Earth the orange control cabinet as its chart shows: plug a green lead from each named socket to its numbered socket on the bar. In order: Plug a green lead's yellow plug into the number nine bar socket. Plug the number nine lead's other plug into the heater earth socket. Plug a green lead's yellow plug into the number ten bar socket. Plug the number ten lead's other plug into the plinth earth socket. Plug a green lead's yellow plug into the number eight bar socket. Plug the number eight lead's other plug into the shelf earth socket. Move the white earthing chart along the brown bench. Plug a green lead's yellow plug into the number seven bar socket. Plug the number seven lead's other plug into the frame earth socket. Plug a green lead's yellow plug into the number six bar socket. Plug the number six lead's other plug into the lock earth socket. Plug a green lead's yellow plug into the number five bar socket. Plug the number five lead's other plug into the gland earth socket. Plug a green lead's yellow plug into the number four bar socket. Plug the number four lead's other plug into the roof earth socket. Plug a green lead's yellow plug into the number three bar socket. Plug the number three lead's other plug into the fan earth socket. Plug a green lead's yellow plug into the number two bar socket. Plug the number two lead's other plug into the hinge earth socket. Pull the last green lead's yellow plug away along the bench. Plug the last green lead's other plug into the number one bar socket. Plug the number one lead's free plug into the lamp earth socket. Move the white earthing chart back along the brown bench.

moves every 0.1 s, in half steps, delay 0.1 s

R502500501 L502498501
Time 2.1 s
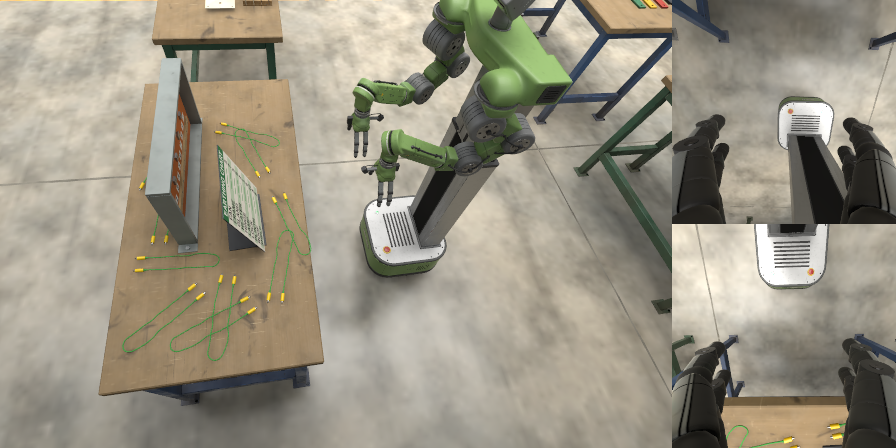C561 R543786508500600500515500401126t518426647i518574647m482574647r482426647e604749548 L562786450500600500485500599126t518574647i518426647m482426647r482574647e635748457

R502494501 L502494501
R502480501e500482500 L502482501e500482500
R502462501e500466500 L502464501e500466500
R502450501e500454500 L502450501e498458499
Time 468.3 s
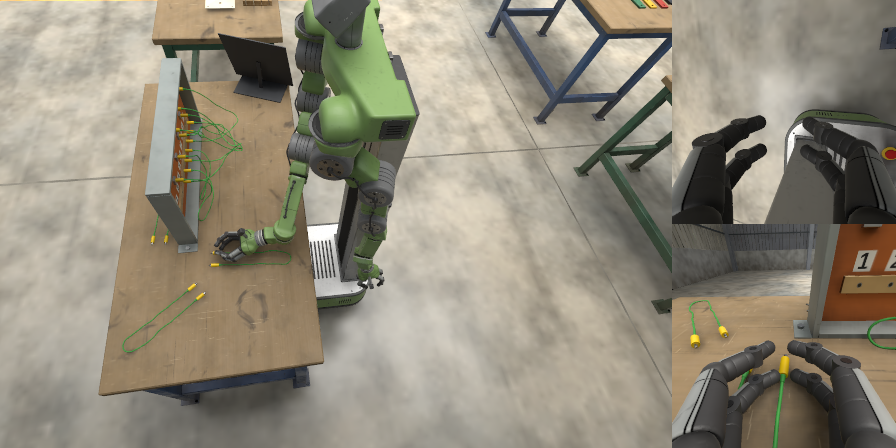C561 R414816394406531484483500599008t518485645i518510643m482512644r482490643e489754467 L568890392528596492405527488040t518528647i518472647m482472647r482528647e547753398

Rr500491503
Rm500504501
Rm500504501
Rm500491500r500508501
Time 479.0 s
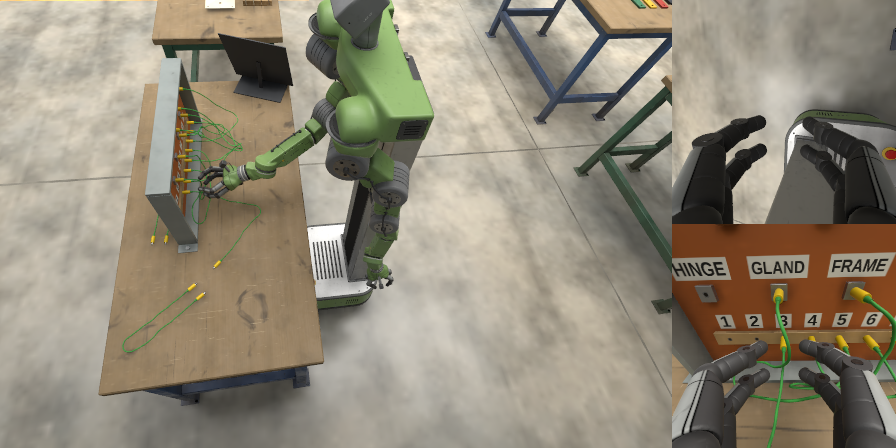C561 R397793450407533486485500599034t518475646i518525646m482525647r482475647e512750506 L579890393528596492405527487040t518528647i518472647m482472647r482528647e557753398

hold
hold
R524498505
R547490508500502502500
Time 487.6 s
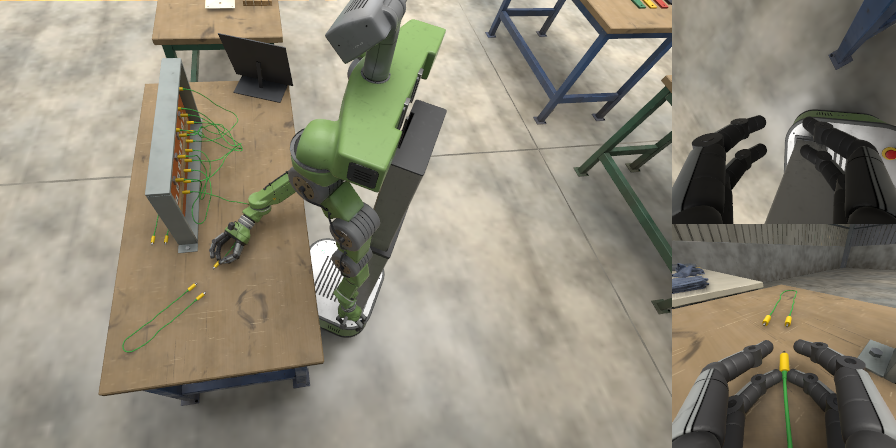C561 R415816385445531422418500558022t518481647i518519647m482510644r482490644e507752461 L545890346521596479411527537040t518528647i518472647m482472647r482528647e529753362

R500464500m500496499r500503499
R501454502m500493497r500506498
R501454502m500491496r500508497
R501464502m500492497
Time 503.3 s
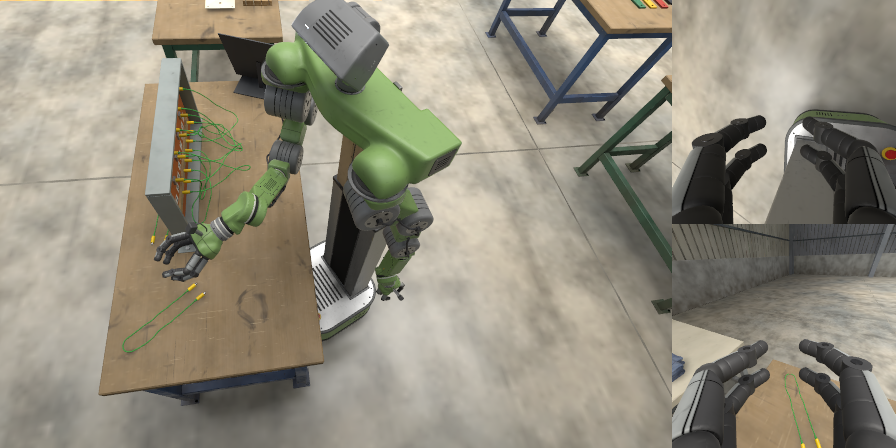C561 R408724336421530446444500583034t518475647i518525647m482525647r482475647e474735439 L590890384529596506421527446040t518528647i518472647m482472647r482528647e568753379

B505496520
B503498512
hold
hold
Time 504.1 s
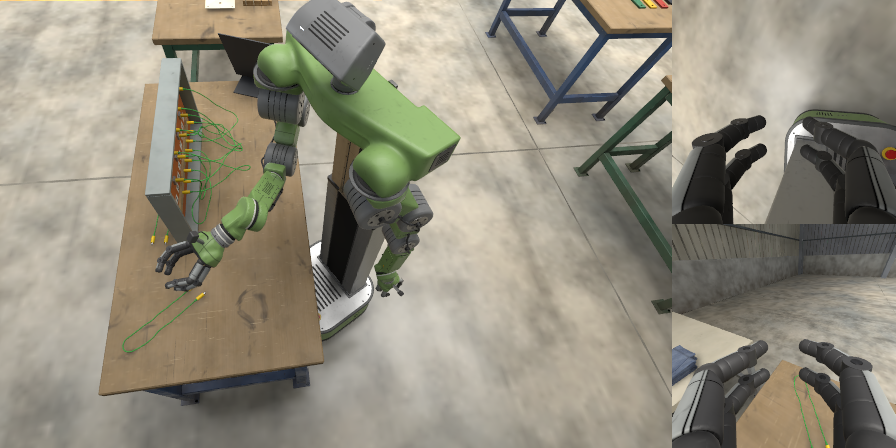C561 R410724332424530443440500580034t518475647i518525647m482525647r482475647e472735437 L589890387529596507423527443040t518528647i518472647m482472647r482528647e568753381

R505524446506470492500
R513536422510454490500
R522544409514442488500
R530548408516436489500
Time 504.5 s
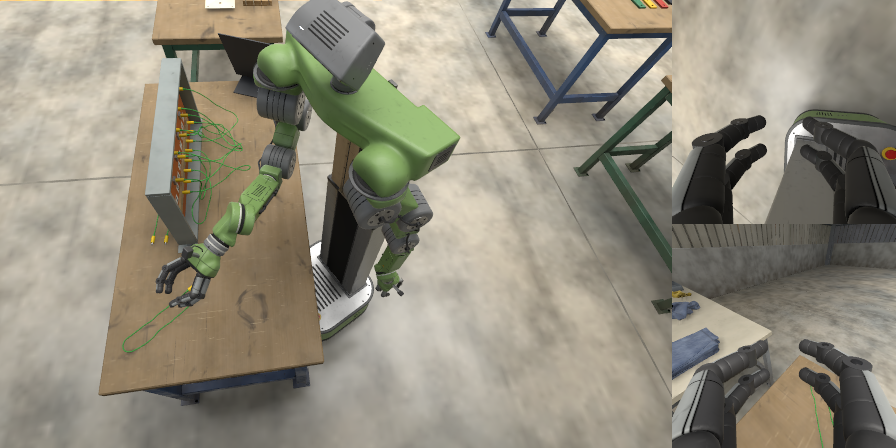C561 R413732316446540426419499559034t518475647i518525647m482525647r482475647e469733432 L589890387529596507423527443040t518528647i518472647m482472647r482528647e568753381

R537546416517434490500
R542548429517434490500
R547546440518434493500
R552548454518434496500
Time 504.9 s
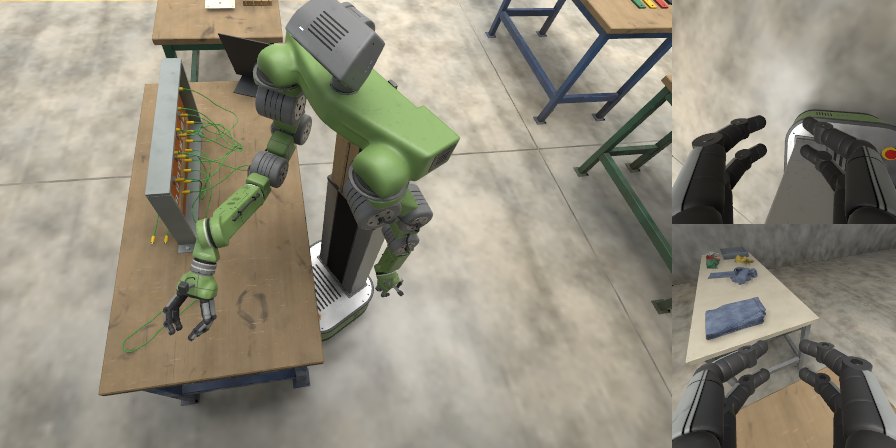C561 R423743300485553416401500517034t518475647i518525647m482525647r482475647e462729421 L589890387529596507423527443040t518528647i518472647m482472647r482528647e568753381

R555546463518434499500
R555548476519434501500
R554548488518434503500
R550548502519434504500
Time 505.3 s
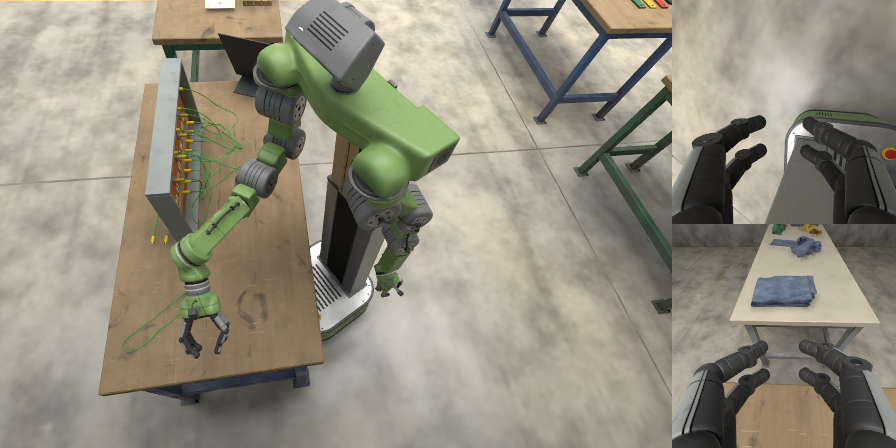C561 R436754294522564426404499470034t518475647i518525647m482525647r482475647e455726409 L589890387529596507423527443040t518528647i518472647m482472647r482528647e568753381

R547548514518436506500
R540548527517436510500
R535548536516434512500
R527548547515434513500
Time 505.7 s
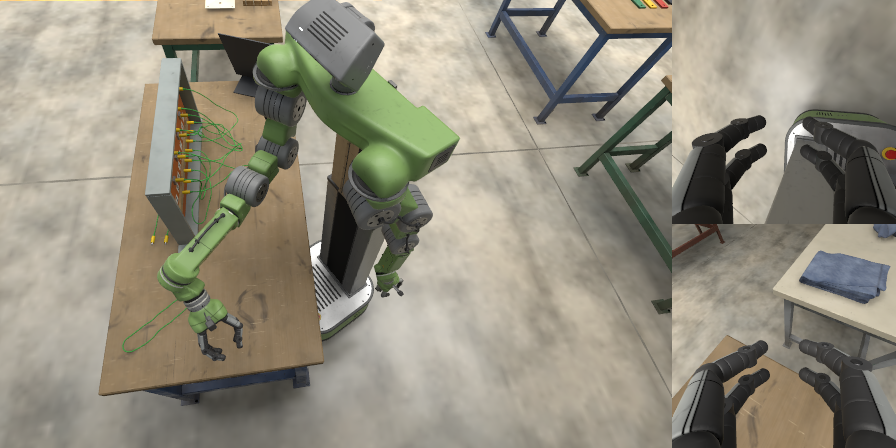C561 R445765299546574452428500430034t518475647i518525647m482525647r482475647e450721399 L589890386529596507423527443040t518528647i518472647m482472647r482528647e568753381

R518550556512436514500
R508550563510438517500
R498548570509438519500
R486550577509436519500
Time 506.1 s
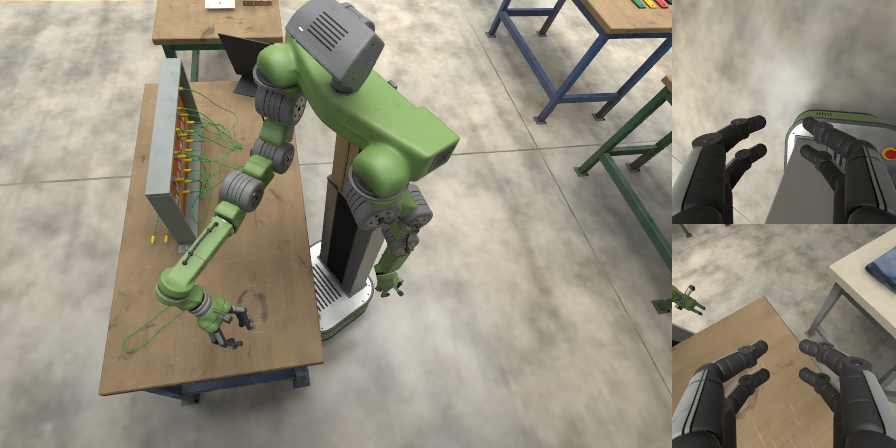C561 R447776313552583481467499406034t518475647i518525647m482525647r482475647e448719394 L589890386529596507423527443040t518528647i518472647m482472647r482528647e568753381

R473550580506436519500
R459550582503436520500
R445552584500438520500
R431552583497438520500
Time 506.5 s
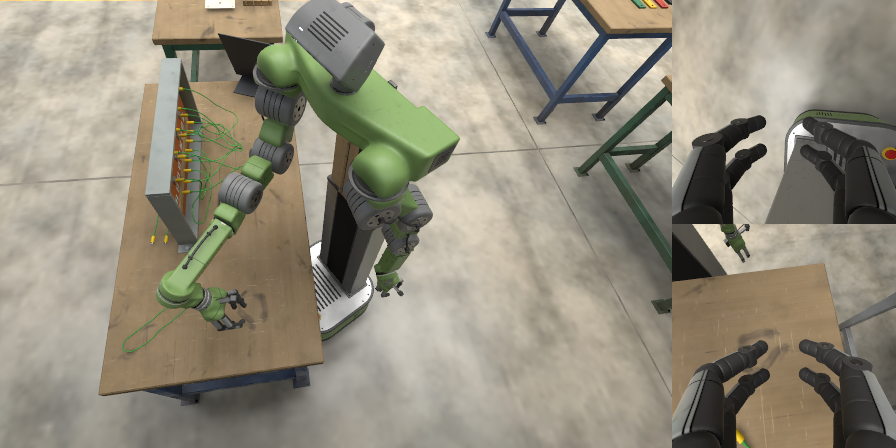C561 R439787330543590505513499401034t518475647i518525647m482525647r482475647e447722395 L589890386529596507423527443040t518528647i518472647m482472647r482528647e568753381

R422552582495438521500
R411550576493438520500
R403550570494440518500
R400544558493446517500
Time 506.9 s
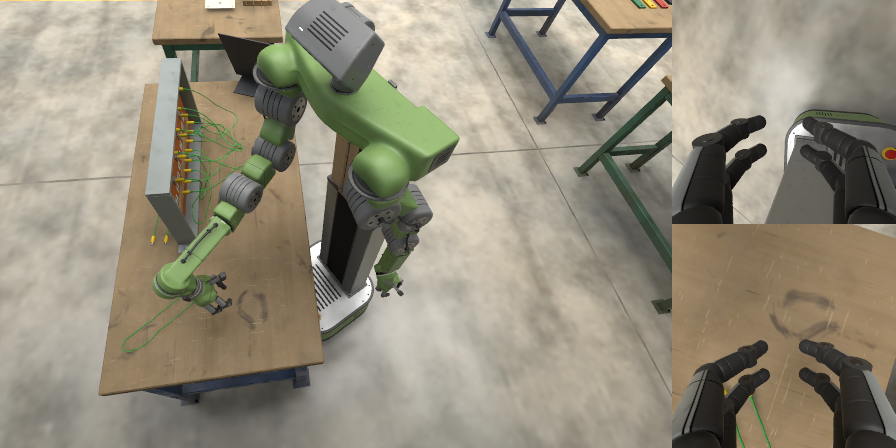C561 R421798346526595516555499417034t518475647i518525647m482525647r482475647e445731401 L589890387529596507423527443040t518528647i518472647m482472647r482528647e568753381

R406540547491452513500
R424530536492464511500
R445522524493474510500
R472510511
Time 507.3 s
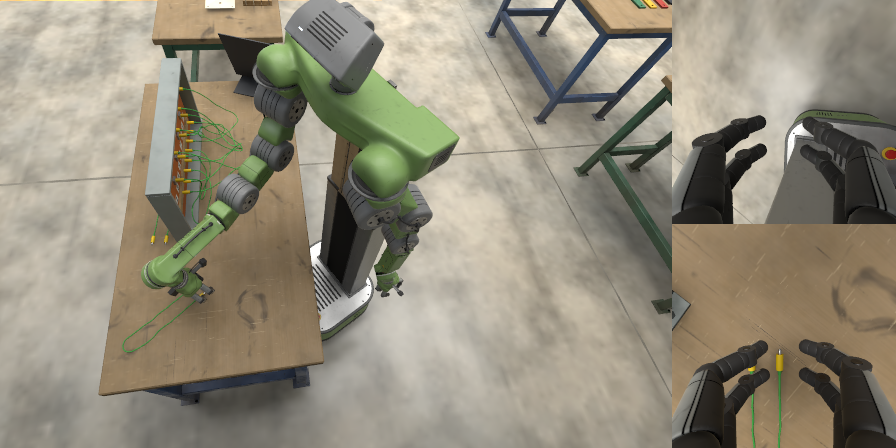C561 R404805354515597516576499435034t518475647i518525647m482525647r482475647e441737405 L589890387529596507423527443040t518528647i518472647m482472647r482528647e568753381

R489502504
hold
hold
hold
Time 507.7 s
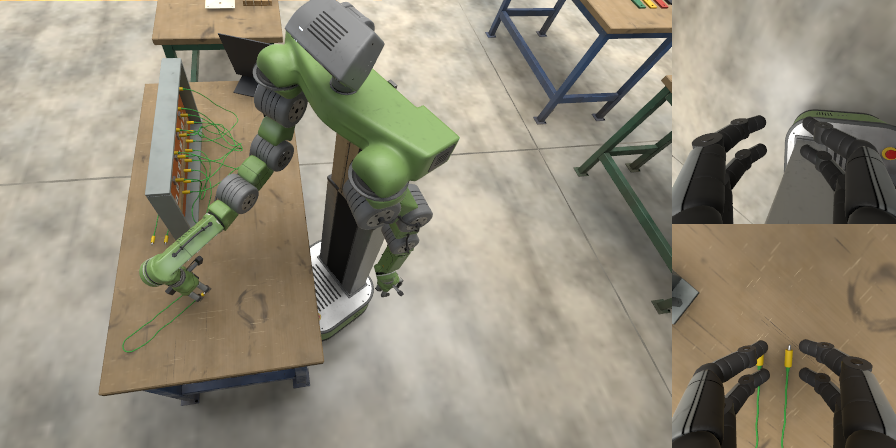C561 R403805354513598516577500436034t518475647i518525647m482525647r482475647e441738405 L589890387529596507423527443040t518528647i518472647m482472647r482528647e568753381

hold
R503512500500504500500t500505500i500495500m500495500r500505500
R507524498500510500500
R508534496500512500500t500505500i500495500m500495500r500505500
R505540496499512502500t500504499i500495499m500494499r500506499
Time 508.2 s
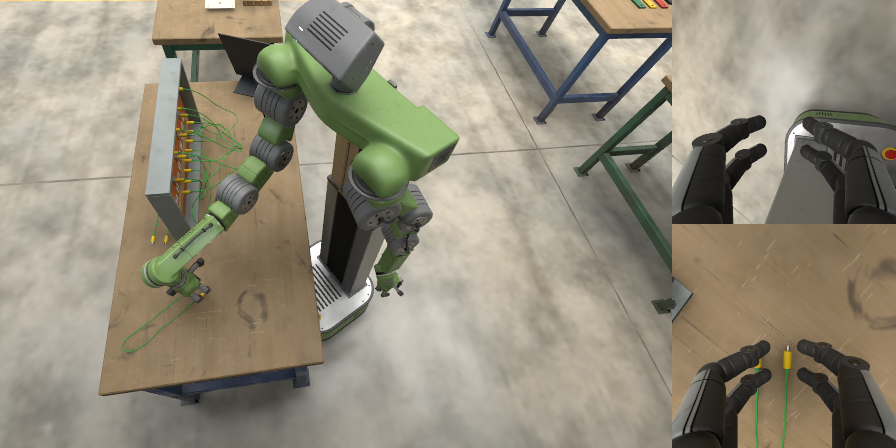C561 R404810353514598516573500432024t518480647i518520647m482521647r482479647e441739405 L589890387529596507423527443040t518528647i518472647m482472647r482528647e568753381

R504540498499508502500t500501500i500499500m500498500r500502500
R503534500499504502500
R502524501500502500500
R500514503
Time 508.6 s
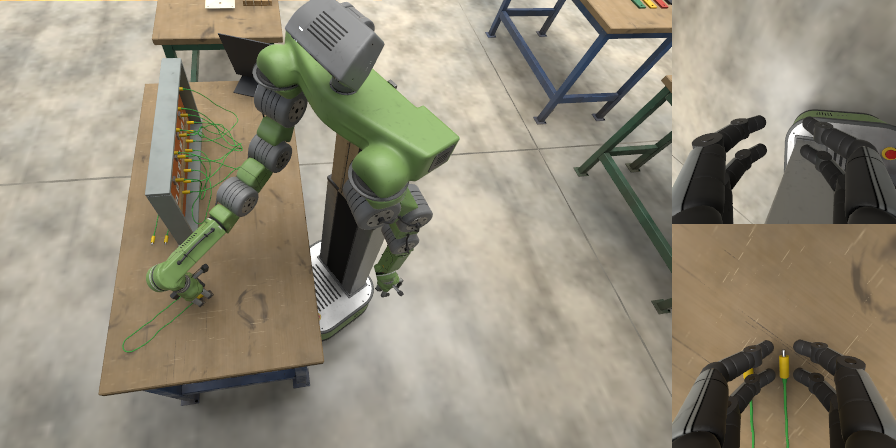C561 R404817353515598515571500429022t518481647i518519646m482519647r482481647e440741404 L589890387529596507423527443040t518528647i518472647m482472647r482528647e568753381

R499506502
hold
hold
Rm500501500
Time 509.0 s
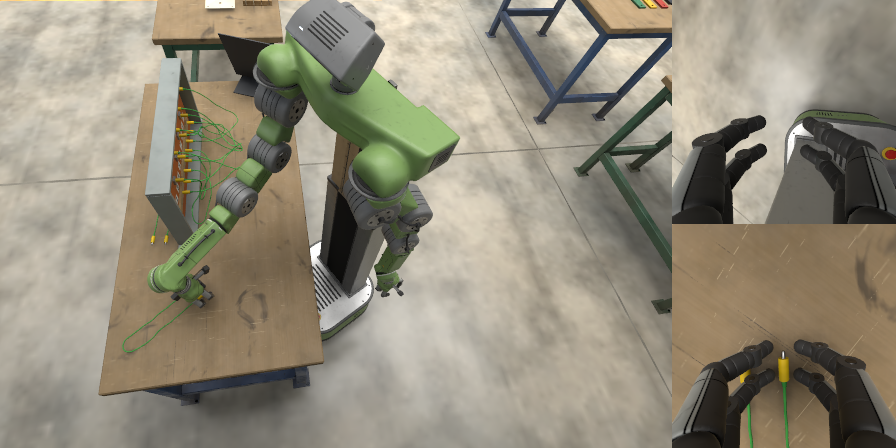C561 R404818353514598515571500429022t518481647i518519646m482518646r482481647e440741404 L589890387529596507423527443040t518528647i518472647m482472647r482528647e568753381

Rr500499500
R502502504
R501500506500498500500
R501498506
R502498504500498500500
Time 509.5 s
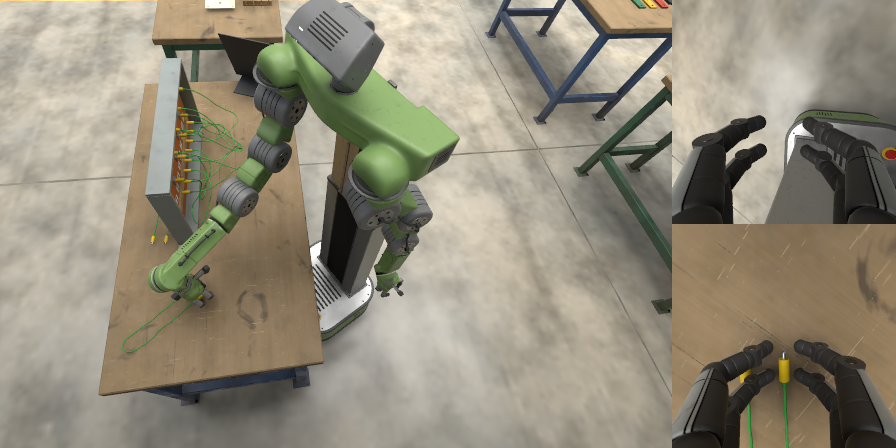C561 R404818353514598515571500430022t518481647i518519646m482519646r482481646e441741404 L589890386529596507423527443040t518528647i518472647m482472647r482528647e568753381

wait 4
R499498502
hold
R499498502
hold
hold
hold
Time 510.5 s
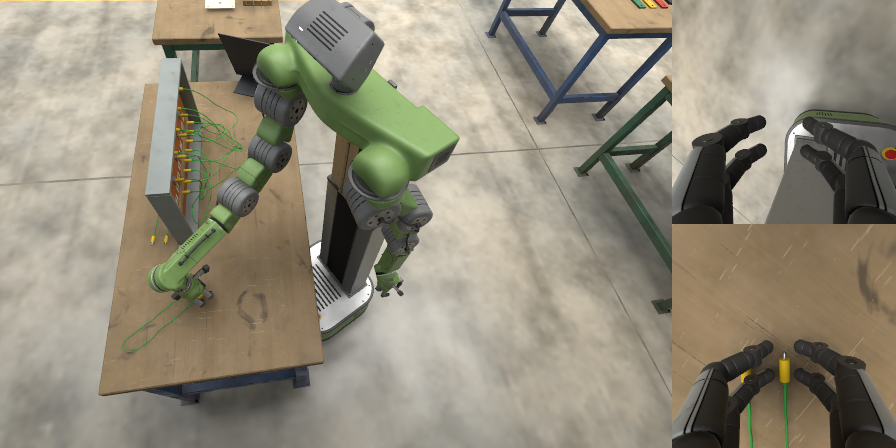C561 R404817353514598515571500430022t518481647i518519646m482519646r482481646e441741404 L589890387529596507423527443040t518528647i518472647m482472647r482528647e568753381

Rm500493498r500507498
hold
Rm500493498r500507498
Rm500493497r500507497
Rm500493497r500507497
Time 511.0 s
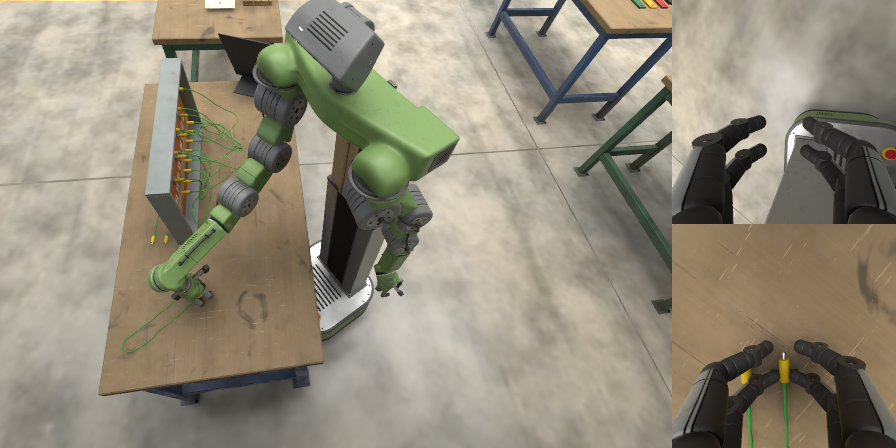C561 R404817353514598515571500430022t518481647i518519646m482512644r482488644e441741404 L589890387529596507423527443040t518528647i518472647m482472647r482528647e568753381

Rm500493497r500507497
hold
hold
hold
